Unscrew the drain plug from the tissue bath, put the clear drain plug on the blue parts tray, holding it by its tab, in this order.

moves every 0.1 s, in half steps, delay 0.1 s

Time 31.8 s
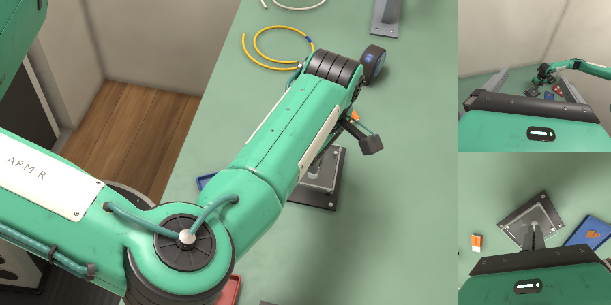C553 R534687385499600500456500410002e486616306 L527600477541506409411482459110e437659537

R499496496499394498500
R499496496499392498500
R499496498499392498500
R499496498499394498500
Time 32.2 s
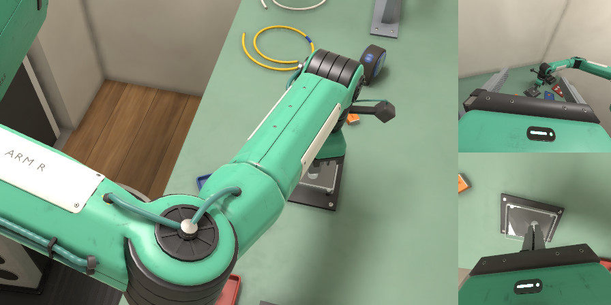C553 R534687384499600500536500407002e486613306 L527600477541506409411482458110e437659537

R499496498499418498500
R499496498499460498500
hold
hold
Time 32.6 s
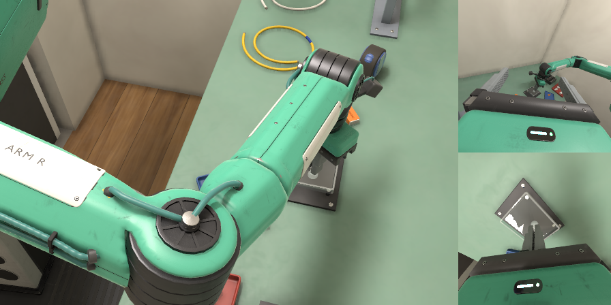C553 R534687384499600499567500426002e487612307 L527600477541506409411482458110e437659537

hold
hold
R499496498502500499527
hold
hold
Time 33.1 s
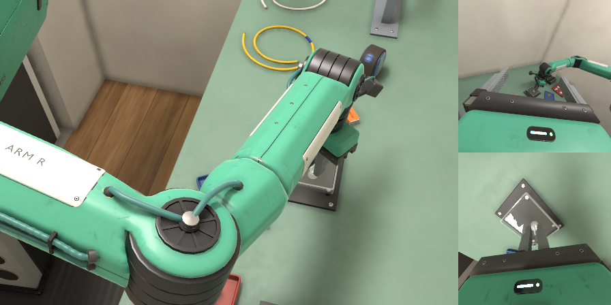C553 R534686384499600500567500426029e487612306 L527600477541506409411482458110e437659537

hold
R496498499500524500500
R496498499500568500500
R498500499500598500500
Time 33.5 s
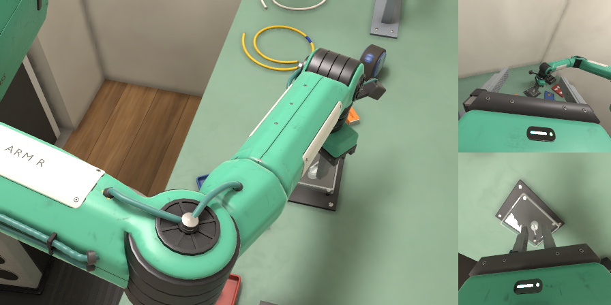C553 R534686384500600500548500412029e487612306 L527600477541506409411482459110e437659537

R498500499500606500500
R498498499500606500500
R498498499500608500500
R498498499502608499500e494524502
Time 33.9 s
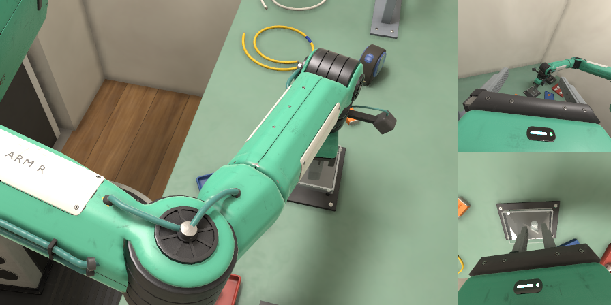C553 R534687384500600500469499405029e486615306 L527600477541506409411482459110e437659537

R498498499502608499500
R498500499501606502500
R498498499501606502500
R498498499500608500500
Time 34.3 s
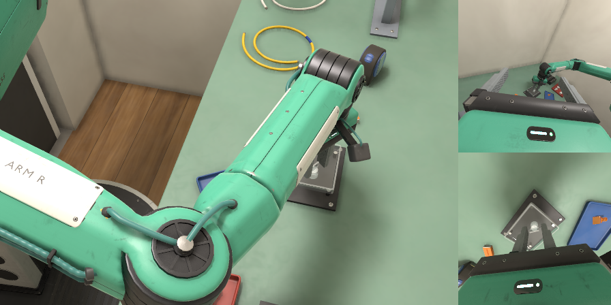C553 R534686384499600500409499458029e485620306 L527600477541506409411482458110e436659537

R498498499500608500500
R498498499500608500500
R498500499500608500500
R500498500500608500500
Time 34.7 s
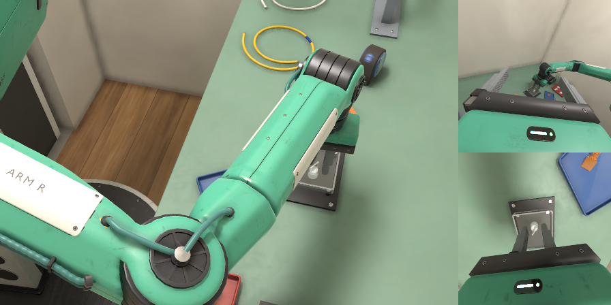C553 R534687384500600500408500538029e483623306 L527600477541506409411482459110e436659537

R498498499500606500500
R498498499500606500500
R498498499500608500500
R498500499500608500500
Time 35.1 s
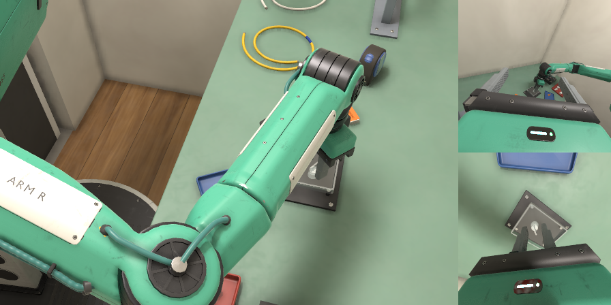C553 R534686385500600500465500594029e482628307 L527600477541506409411482459110e436659537

R498500499500606500500
R498498499500606500500
R498498499500608500500
R498498499500606500500
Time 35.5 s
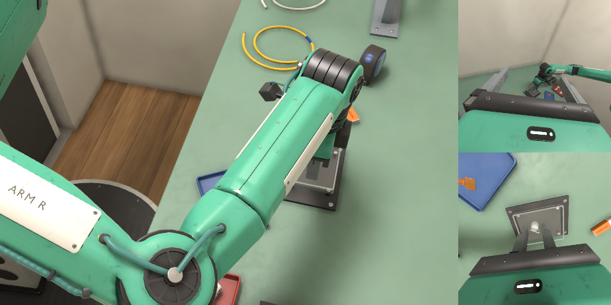C553 R534687385500600500553500585029e480633308 L527600477541506409411482459110e436659537

R497500497500608500500
R499498498500608500500e490534515
R498498499500606500500
R498500499500606500500
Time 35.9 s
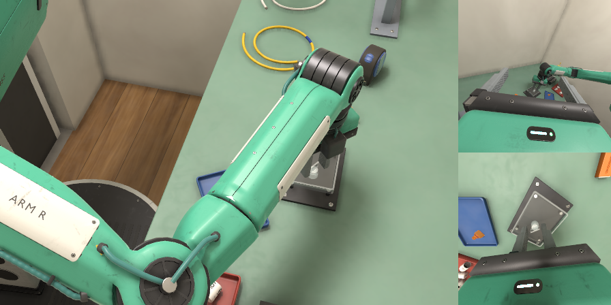C553 R534687384500600500596500528029e478640310 L527600477541506409411482459110e437659537

R498498499500606500500
R498498499501584502500
R498498499500540500500
hold
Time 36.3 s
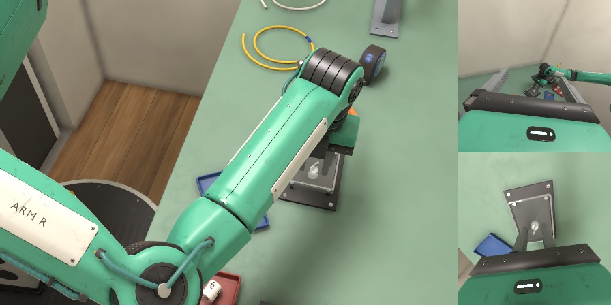C553 R534686384500600500596500470029e476644313 L527600477541506409411482459110e437659537

hold
R498498499500498500471
hold
hold
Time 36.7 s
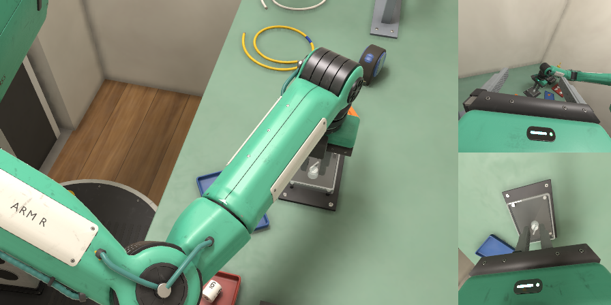C553 R534686384500600499596500471003e476644313 L527600477541506409411482458110e437659537

hold
R498498499500492500500
R498498499500454500500
R498498499500414500500
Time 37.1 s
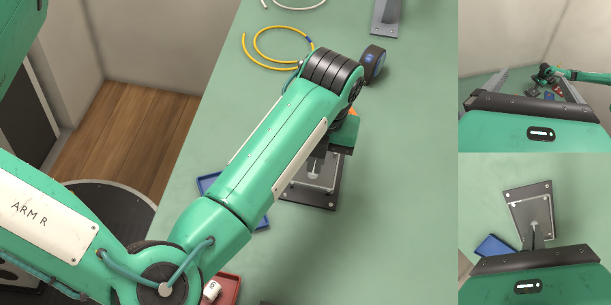C553 R534686384500600499599500486002e476643312 L527600477541506409411482459110e437659537

R498498499500398500500
R496498499500394500500
R496498499500392500500
R496498499500392500500
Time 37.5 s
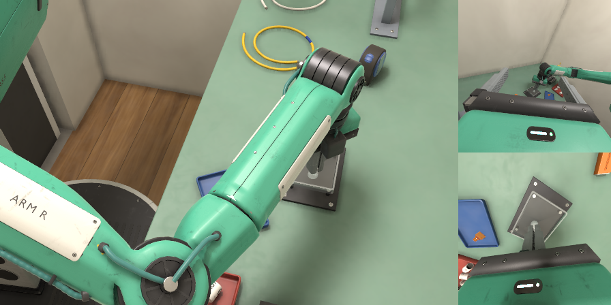C553 R534686384500600500579500561002e479636309 L527600477541506409411482458110e437659537

R496498499499392498500
R496498499499392498500
R496498499500394500500
R495498497500394500500
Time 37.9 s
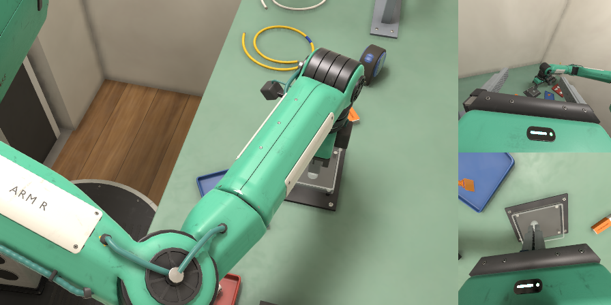C553 R534686385500600500509500600002e481631308 L527600477541506409411482458110e437659537

R495498497499394498500
R495498497499392498500
R495498497500392500500
R495498497500392500500
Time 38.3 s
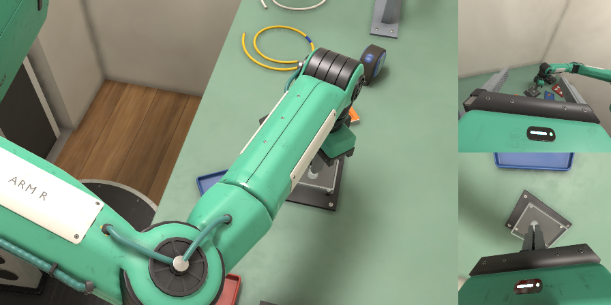C553 R534686385500600500426500567002e483625307 L527600477541506409411482459110e437659537

R495498497500394500500
R495498497500394500500
R497498497500392500500
R497498497500392500500
